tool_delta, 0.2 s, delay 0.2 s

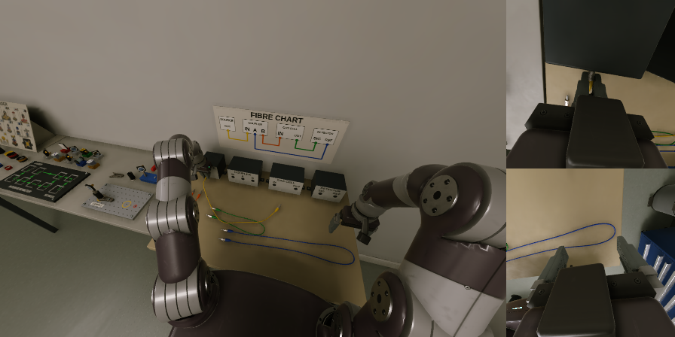R 337 592 268, 0 100 0, 97 0 -24, 94. L -251 672 615, 5 98 21, 97 0 -24, 11. Base. Camera 1605, 0 71 71, 100 0 0

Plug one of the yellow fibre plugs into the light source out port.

R500500500 L505500501500500500489 B500500500
